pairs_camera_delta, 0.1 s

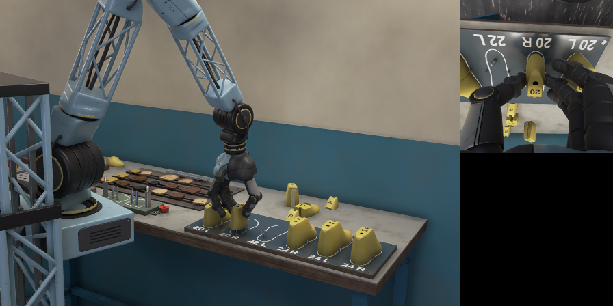R 23 157 1586, 5 93 37, -85 -15 50, 23, tips 0 -26 176, 30 34 178, 0 20 179, -30 33 178. Base. Camera 594, 3 -97 -23

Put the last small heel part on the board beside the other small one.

position x=-1 y=+11 z=+3 grip=-15 thumb thumb_x=+0 thumb_y=+10 thumb_z=-3 index index_x=+0 index_y=+0 index_z=+0 middle middle_x=+0 middle_y=-14 middle_z=-5 ring ring_x=+0 ring_y=+0 ring_z=+0
